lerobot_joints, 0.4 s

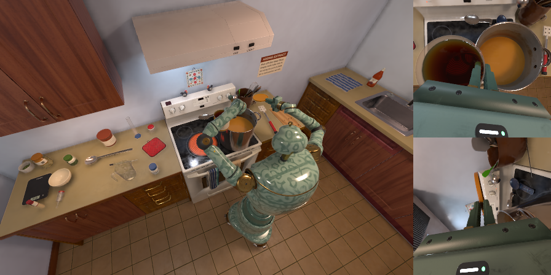R joints 64 60 -36 121 62 -72 -28, 581 -277 359, 94 19 -26, -26 -5 -96, 8. L joints 131 30 -90 99 -121 106 19, 511 103 410, 56 -6 -83, -25 -96 -10, 8. Torso joints 374. Base. Camera -231 542 1234, 58 -20 -79, -37 -93 -3
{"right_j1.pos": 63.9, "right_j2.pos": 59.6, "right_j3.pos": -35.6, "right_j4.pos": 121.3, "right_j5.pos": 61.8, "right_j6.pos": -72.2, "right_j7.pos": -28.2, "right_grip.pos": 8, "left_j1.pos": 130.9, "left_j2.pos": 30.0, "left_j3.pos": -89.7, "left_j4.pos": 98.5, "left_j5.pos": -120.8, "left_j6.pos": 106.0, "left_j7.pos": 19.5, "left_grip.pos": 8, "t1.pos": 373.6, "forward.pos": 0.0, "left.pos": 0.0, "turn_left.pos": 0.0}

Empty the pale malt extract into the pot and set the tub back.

{"right_j1.pos": 63.7, "right_j2.pos": 59.9, "right_j3.pos": -35.4, "right_j4.pos": 121.5, "right_j5.pos": 61.8, "right_j6.pos": -71.9, "right_j7.pos": -28.2, "right_grip.pos": 0, "left_j1.pos": 131.7, "left_j2.pos": 27.9, "left_j3.pos": -90.2, "left_j4.pos": 97.5, "left_j5.pos": -121.3, "left_j6.pos": 106.8, "left_j7.pos": 19.5, "left_grip.pos": 0, "t1.pos": 374.0, "forward.pos": 0.1, "left.pos": -0.2, "turn_left.pos": 0.0}
